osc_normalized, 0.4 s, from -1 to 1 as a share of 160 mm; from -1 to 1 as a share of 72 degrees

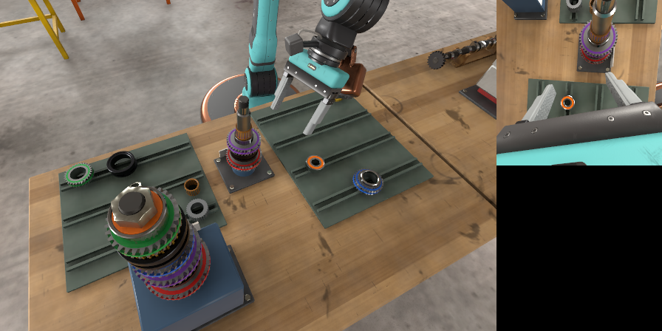R 667 -191 163, 16 -43 -89, -94 -35 0, 85. Camera 1014 -424 559, -54 21 -82, 34 94 1

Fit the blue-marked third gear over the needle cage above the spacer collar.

[0.360, 0.474, -0.197, -0.001, -0.004, 0.014, -0.55]
